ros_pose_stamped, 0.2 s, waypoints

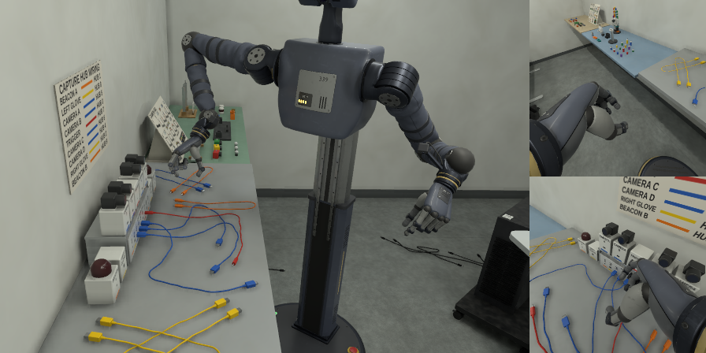R 318 -349 203, 29 39 -87, 85 -52 6, 39, tips 15 8 118, 15 82 115, 6 44 74, -10 40 66, -21 39 59. L 267 370 240, 19 -49 -85, -93 -37 0, 17, tips 15 -24 124, 15 -69 125, 6 -43 74, -10 -40 66, -22 -39 59. Base. Camera 1280 556 776, -78 -49 -40, -55 84 5
right_pose: {position: {x: 0.3180, y: -0.3491, z: 0.2034}, orientation: {x: -0.841, y: -0.480, z: -0.230, w: 0.098}}
right_gripper: {position: 0.0392}
right_thumb: {thumb_x: 0.0153, thumb_y: 0.0083, thumb_z: 0.1183}
right_index: {index_x: 0.0154, index_y: 0.0815, index_z: 0.1145}
right_middle: {middle_x: 0.0064, middle_y: 0.0436, middle_z: 0.0740}
right_ring: {ring_x: -0.0100, ring_y: 0.0402, ring_z: 0.0657}
right_little: {little_x: -0.0213, little_y: 0.0391, little_z: 0.0593}
left_pose: {position: {x: 0.2668, y: 0.3700, z: 0.2401}, orientation: {x: 0.796, y: -0.541, z: 0.224, w: 0.153}}
left_gripper: {position: 0.0170}
left_thumb: {thumb_x: 0.0152, thumb_y: -0.0244, thumb_z: 0.1244}
left_index: {index_x: 0.0148, index_y: -0.0692, index_z: 0.1254}
left_middle: {middle_x: 0.0062, middle_y: -0.0435, middle_z: 0.0739}
left_ring: {ring_x: -0.0096, ring_y: -0.0404, ring_z: 0.0656}
left_little: {little_x: -0.0216, little_y: -0.0387, little_z: 0.0593}
base: {forward: 0.0000, left: 0.0000, turn_left: 0.000}

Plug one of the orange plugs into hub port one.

right_pose: {position: {x: 0.3341, y: -0.3262, z: 0.1796}, orientation: {x: -0.912, y: -0.348, z: -0.217, w: 0.003}}
right_gripper: {position: 0.0165}
right_thumb: {thumb_x: 0.0175, thumb_y: 0.0261, thumb_z: 0.1061}
right_index: {index_x: 0.0169, index_y: 0.0697, index_z: 0.1074}
right_middle: {middle_x: 0.0063, middle_y: 0.0420, middle_z: 0.0724}
right_ring: {ring_x: -0.0100, ring_y: 0.0402, ring_z: 0.0658}
right_little: {little_x: -0.0205, little_y: 0.0383, little_z: 0.0585}
left_pose: {position: {x: 0.2645, y: 0.3710, z: 0.2403}, orientation: {x: 0.794, y: -0.544, z: 0.224, w: 0.154}}
left_gripper: {position: 0.0165}
left_thumb: {thumb_x: 0.0151, thumb_y: -0.0245, thumb_z: 0.1244}
left_index: {index_x: 0.0146, index_y: -0.0687, index_z: 0.1253}
left_middle: {middle_x: 0.0058, middle_y: -0.0433, middle_z: 0.0737}
left_ring: {ring_x: -0.0097, ring_y: -0.0397, ring_z: 0.0651}
left_little: {little_x: -0.0213, little_y: -0.0390, little_z: 0.0584}
base: {forward: -0.0003, left: 0.0000, turn_left: 0.001}
